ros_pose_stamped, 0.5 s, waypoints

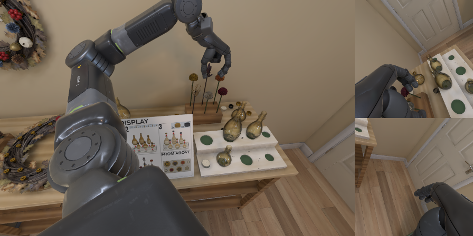R 301 -439 1085, 0 0 -100, 98 20 0, 96, tips 15 -12 123, 21 106 124, 4 106 125, -13 107 122, -28 104 102. L 420 359 1225, -1 1 -100, -92 39 1, 44, tips 15 -17 125, 23 -76 125, 7 -76 125, -10 -40 66, -21 -39 60. Base. Head 53 46. Camera 39 64 1482, 42 56 -72, 79 -61 0
right_pose: {position: {x: 0.3007, y: -0.4395, z: 1.0845}, orientation: {x: 0.633, y: 0.774, z: -0.001, w: 0.001}}
right_gripper: {position: 0.0960}
right_thumb: {thumb_x: 0.0151, thumb_y: -0.0121, thumb_z: 0.1231}
right_index: {index_x: 0.0211, index_y: 0.1057, index_z: 0.1242}
right_middle: {middle_x: 0.0040, middle_y: 0.1063, middle_z: 0.1253}
right_ring: {ring_x: -0.0125, ring_y: 0.1067, ring_z: 0.1216}
right_little: {little_x: -0.0281, little_y: 0.1044, little_z: 0.1022}
left_pose: {position: {x: 0.4204, y: 0.3594, z: 1.2246}, orientation: {x: 0.552, y: -0.834, z: -0.004, w: 0.001}}
left_gripper: {position: 0.0440}
left_thumb: {thumb_x: 0.0152, thumb_y: -0.0174, thumb_z: 0.1247}
left_index: {index_x: 0.0234, index_y: -0.0763, index_z: 0.1249}
left_middle: {middle_x: 0.0067, middle_y: -0.0764, middle_z: 0.1249}
left_ring: {ring_x: -0.0098, ring_y: -0.0400, ring_z: 0.0657}
left_little: {little_x: -0.0210, little_y: -0.0393, little_z: 0.0595}
base: {forward: 0.0000, left: 0.0000, turn_left: 0.000}
head: {pan: 0.919, tilt: 0.797}

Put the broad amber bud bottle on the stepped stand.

right_pose: {position: {x: 0.3001, y: -0.4382, z: 1.0853}, orientation: {x: 0.633, y: 0.774, z: -0.001, w: 0.002}}
right_thumb: {thumb_x: 0.0149, thumb_y: -0.0120, thumb_z: 0.1231}
right_index: {index_x: 0.0211, index_y: 0.1056, index_z: 0.1243}
right_ring: {ring_x: -0.0126, ring_y: 0.1067, ring_z: 0.1216}
right_little: {little_x: -0.0282, little_y: 0.1043, little_z: 0.1022}
left_pose: {position: {x: 0.4197, y: 0.3610, z: 1.2243}, orientation: {x: 0.552, y: -0.834, z: -0.003, w: 0.001}}
left_gripper: {position: 0.0442}
left_index: {index_x: 0.0234, index_y: -0.0765, index_z: 0.1249}
left_middle: {middle_x: 0.0067, middle_y: -0.0765, middle_z: 0.1248}
left_ring: {ring_x: -0.0099, ring_y: -0.0401, ring_z: 0.0653}
left_little: {little_x: -0.0213, little_y: -0.0391, little_z: 0.0590}
base: {forward: 0.0381, left: -0.0265, turn_left: 0.114}
